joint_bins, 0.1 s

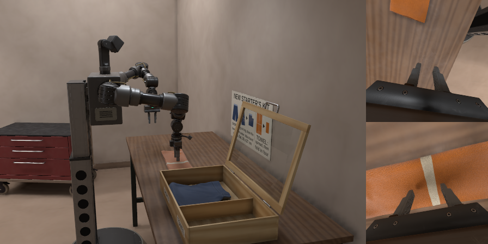R joints 82 3 -113 89 -66 -7 -2, 467 -41 41, 0 0 -100, -3 -100 0, 67. L joints 110 52 -120 140 -72 -2 86, 360 323 203, 0 0 -100, -100 -2 0, 31. Torso joints 803. Base. Camera 77 -2017 717, 21 95 -22, 98 -21 -1

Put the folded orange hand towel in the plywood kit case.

126 128 127 126 130 127 126 155 128 128 128 128 128 128 129 72 128 128 128 128
